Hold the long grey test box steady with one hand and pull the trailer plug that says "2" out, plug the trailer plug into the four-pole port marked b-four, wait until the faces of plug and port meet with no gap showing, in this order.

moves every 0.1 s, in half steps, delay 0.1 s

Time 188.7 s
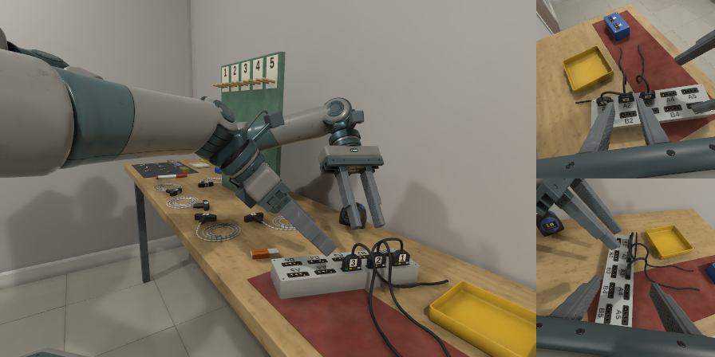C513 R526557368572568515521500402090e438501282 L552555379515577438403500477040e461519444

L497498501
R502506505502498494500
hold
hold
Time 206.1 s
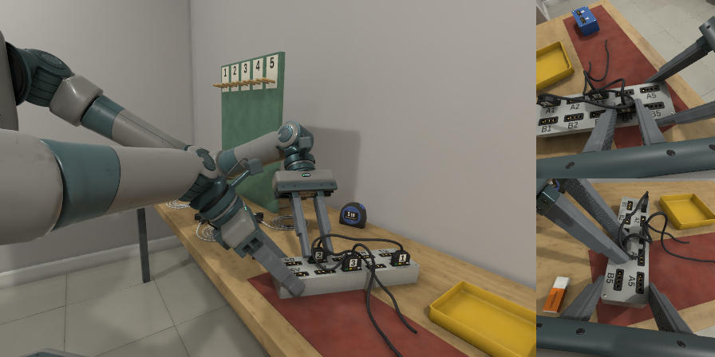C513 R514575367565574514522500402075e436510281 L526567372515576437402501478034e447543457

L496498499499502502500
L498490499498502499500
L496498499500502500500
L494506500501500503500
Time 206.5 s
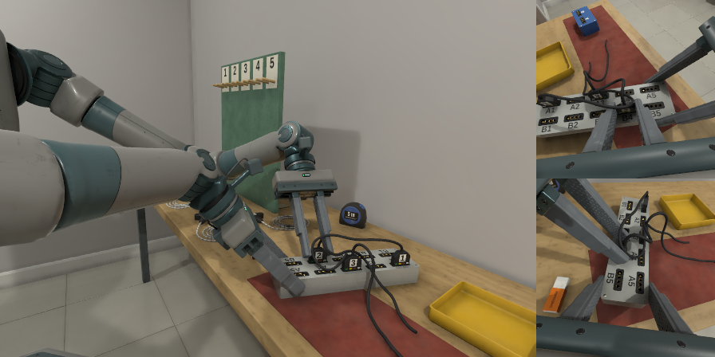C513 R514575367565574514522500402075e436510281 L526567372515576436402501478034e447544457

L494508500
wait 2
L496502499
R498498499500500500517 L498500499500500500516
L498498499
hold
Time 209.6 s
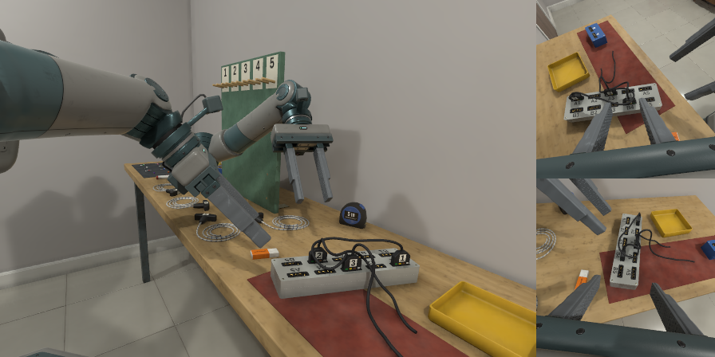C513 R498550363565574514522500402092e435495271 L525544385515576436402501478050e450533466

hold
hold
hold
hold
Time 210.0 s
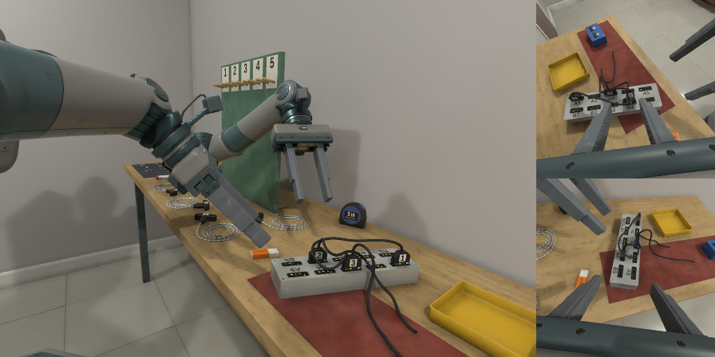C513 R498550363565574514522500402092e435495271 L525544385515576436402501478050e450533466

done
